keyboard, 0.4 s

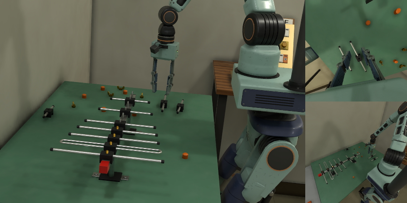R 77 559 1773, 0 100 -1, -96 0 27, 42. Base. Camera 658, 3 33 94, 100 -8 0

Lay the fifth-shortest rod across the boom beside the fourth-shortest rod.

> d16 f18 w49 q9
